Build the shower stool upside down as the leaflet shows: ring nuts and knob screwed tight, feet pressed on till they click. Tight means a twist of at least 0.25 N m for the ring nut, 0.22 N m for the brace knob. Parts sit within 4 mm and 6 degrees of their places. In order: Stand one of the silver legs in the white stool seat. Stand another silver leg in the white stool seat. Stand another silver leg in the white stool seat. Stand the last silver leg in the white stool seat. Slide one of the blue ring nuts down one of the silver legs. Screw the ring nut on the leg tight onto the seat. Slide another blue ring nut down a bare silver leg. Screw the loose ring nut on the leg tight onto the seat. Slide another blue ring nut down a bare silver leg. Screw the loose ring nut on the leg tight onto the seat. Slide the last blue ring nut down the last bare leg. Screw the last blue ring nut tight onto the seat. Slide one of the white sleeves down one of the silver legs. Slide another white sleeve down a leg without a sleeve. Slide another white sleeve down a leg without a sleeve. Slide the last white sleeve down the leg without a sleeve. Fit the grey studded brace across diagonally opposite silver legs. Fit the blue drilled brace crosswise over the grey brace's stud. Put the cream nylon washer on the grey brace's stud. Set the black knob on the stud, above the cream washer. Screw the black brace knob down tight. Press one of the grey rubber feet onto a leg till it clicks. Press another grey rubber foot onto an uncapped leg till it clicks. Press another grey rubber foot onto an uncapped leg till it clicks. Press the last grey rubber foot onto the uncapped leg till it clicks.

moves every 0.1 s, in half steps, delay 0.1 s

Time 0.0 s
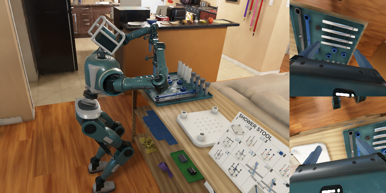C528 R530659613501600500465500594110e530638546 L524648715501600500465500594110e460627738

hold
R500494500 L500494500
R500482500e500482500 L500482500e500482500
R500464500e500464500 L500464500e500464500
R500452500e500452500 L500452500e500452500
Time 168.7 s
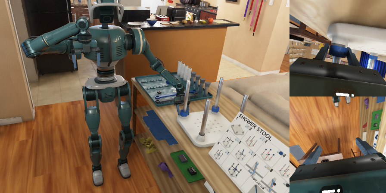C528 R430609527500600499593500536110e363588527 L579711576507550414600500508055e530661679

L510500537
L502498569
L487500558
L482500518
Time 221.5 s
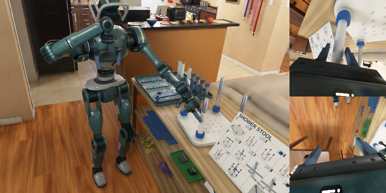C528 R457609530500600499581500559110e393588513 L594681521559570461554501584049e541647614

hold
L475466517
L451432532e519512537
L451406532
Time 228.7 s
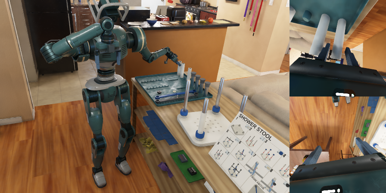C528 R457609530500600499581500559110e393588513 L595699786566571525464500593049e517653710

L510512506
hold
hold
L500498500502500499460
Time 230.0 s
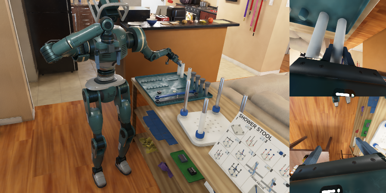C528 R457609530500600499581500559110e393588513 L597697787566571526463500593032e518651711

L500384496500510500500
L503384492500516500500
L501388484500524500500
L500404451500530500500
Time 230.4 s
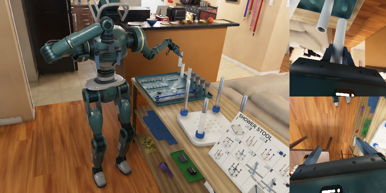C528 R457609530500600499581500559110e393588513 L597674786567571522469500595032e516648715

L498428418500534500500
L497458394498532501500
L498480382497530499500
L498494377497530499500
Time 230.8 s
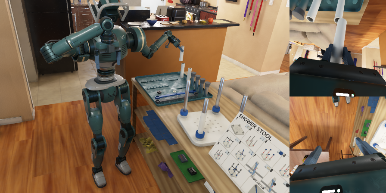C528 R457609530500600499581500559110e393588513 L596657771570571507490499600032e513648716

L497500376500528500500
L497502376500528500500e488542463
L497502376498528501500
L497502376497528499500
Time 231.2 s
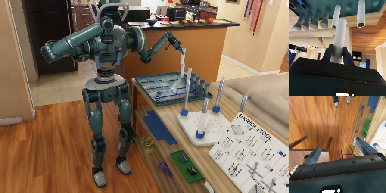C528 R457609530500600499581500559110e393588513 L596656746571571494510499600032e509658709

L495504377497526499500
L495502377497528499500
L495502377498528501500
L496502374498528501500
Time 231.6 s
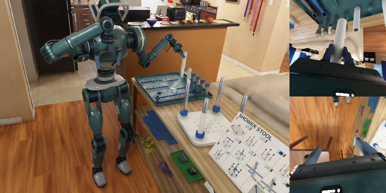C528 R457609530500600499581500559110e393588513 L595656721568570480528499596032e506664702

L496502374500526500500
L495500377500526500500
L495500377497528499500e510516470
L494498379497528499500e514514470
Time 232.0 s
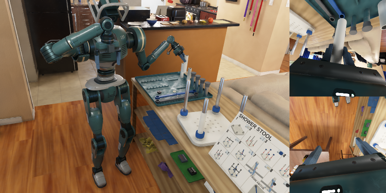C528 R457609530500600499581500559110e393588513 L594656696563571468546499589032e506668697

L494494379498526501500e515508481
L493486380500526500500e513492509
L494480382500526500500e521486514
L492476383498528501500
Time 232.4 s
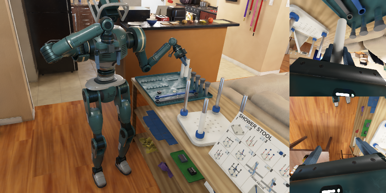C528 R457609530500600499581500559110e393588513 L592655668555571456564499577032e510668695

L494468384498528501500
L494464386500526500500
L493458389499526498500
L492454392499526498500
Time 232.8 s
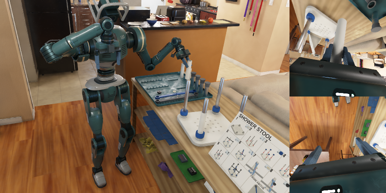C528 R457609530500600499581500559110e393588513 L591648643545571446577499564032e522664693

L493452394500526500500
L494450391498526501500
L494452395498526501500
L494450391498526501500
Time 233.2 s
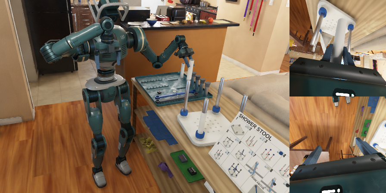C528 R457609530500600499581500559110e393588513 L590639624536571439586499550032e535658691

L494448391500526500500
L495450393497526499500
L495450393497526499500e567436450
L495450393497526499500e560442433
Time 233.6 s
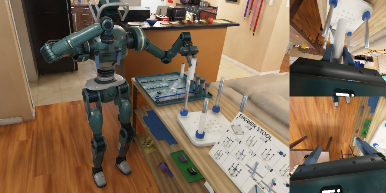C528 R457609530500600499581500559110e393588513 L588628599522571433595500531032e555641681

L495450402498524501500e550452423
L497466437498516501500e528472445
L498484474497506499500
hold
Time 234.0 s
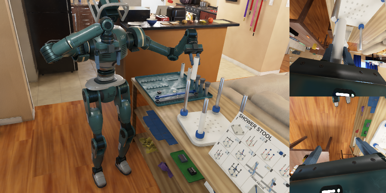C528 R457609529500600499581500559110e393588513 L587620582512571431598500518032e562634671

hold
L473502496
L449506492497500499500
L455510496
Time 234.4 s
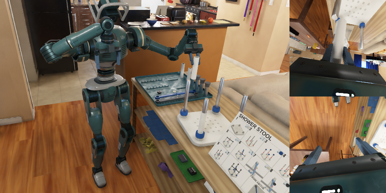C528 R457609530500600499581500559110e393588513 L585620582513571430598500517032e561634671

L482512500
L500518500
L502522499
L500516500
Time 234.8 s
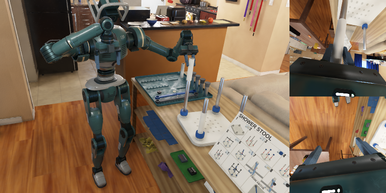C528 R457609530500600499581500559110e393588513 L579623581513570429598499517032e560637673

hold
hold
hold
L500540500
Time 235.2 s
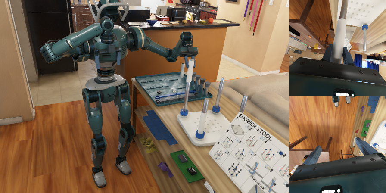C528 R457609530500600499581500559110e393588513 L579625581513570429598500517032e559638673

L500582500
L500606500
L500602500e456552525
L497600499e456550520
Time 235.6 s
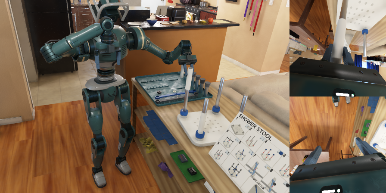C528 R457609530500600499581500559110e393588513 L580643581513570429598499517032e552647679

L497602499e455544518
L500602500e457538517
L500602500
L498602501
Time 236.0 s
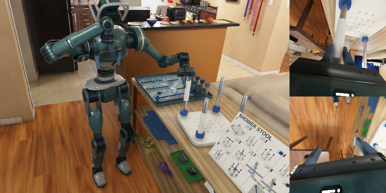C528 R457609530500600499581500559110e393587513 L580662581513570430598499518032e545654682

L498596501500500500500
L498572501
L498544501500500500517
L498518501
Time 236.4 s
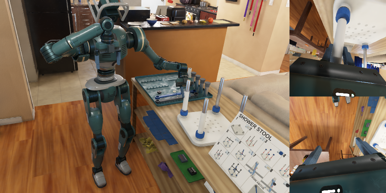C528 R457609530500600499581500559110e393588513 L579679581513570430598499518032e538659684

hold
hold
hold
L502500499
hold
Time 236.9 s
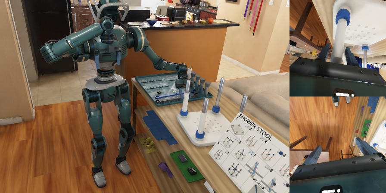C528 R457609530500600499581500559110e393588513 L579681581513570430598499518049e537660684

L500500500
hold
L498494505
L494470532
L490444564e489478553
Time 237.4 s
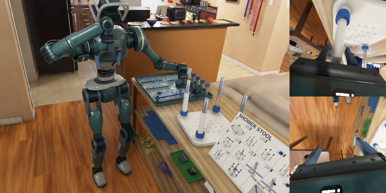C528 R457609529500600499581500559110e393588513 L579679584513570430598499518049e537659686

L494446589500492500500
L498466602501484502500
L504486608501478502500
L507498611498474501500
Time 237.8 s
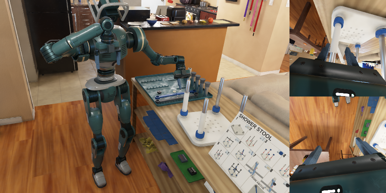C528 R457609530500600499581500559110e393588513 L578671601518570431597499525049e531656697

L510504612500472500500
L511504613500470500500
L510504616500470500500e406506532
L509506614500470500500
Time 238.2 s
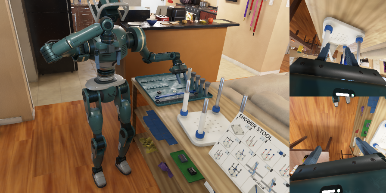C528 R457609530500600499581500559110e393588513 L580671624532570435590500544049e514656709

L510506616501470502500
L511504618501470502500
L510506616500472500500
L510506616500472500500
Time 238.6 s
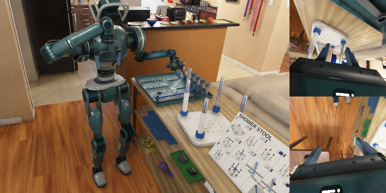C528 R457609530500600499581500559110e393588513 L582672649544570443579500561049e496655713

L508504617500470500500
L508504617500470500500
L507506615500472500500
L509506614501472502500
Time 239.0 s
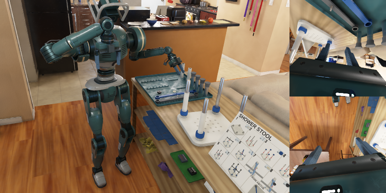C528 R457609530500600499581500559110e393588513 L583673673554570453565500576049e484653715

L510506616503472501500
L510504616502472499500e480498497
L508506617502470499500e490518480
L506508618500470500500e497520481
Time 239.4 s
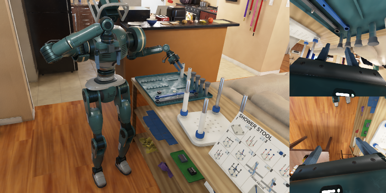C528 R457609530500600499581500559110e393588513 L585674697562570465548500588049e478652715

L507512615500470500500
L507516615500472500500
L507518615501472502500
L507518615501472502500
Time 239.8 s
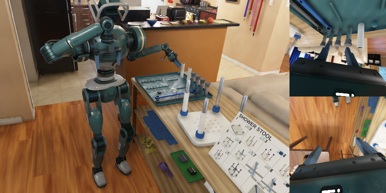C528 R457609530500600499581500559110e393588513 L586677722568570479529501596049e478654713

L507520615502470499500
L506524616502470499500
L505524614503470501500
L506524616503470501500
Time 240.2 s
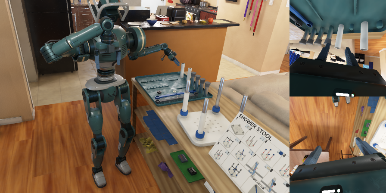C528 R457609530500600499581500559110e393588513 L587682749571571495506501600049e483652716

L505524614500472500500
L505524606500474500500
L502516569502482499500
L502506526503492501500
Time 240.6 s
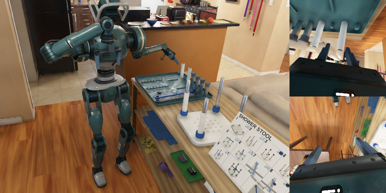C528 R457609530500600499581500559110e393588513 L588686769570571507490501599049e490649718

hold
hold
L500500500
Le512520485
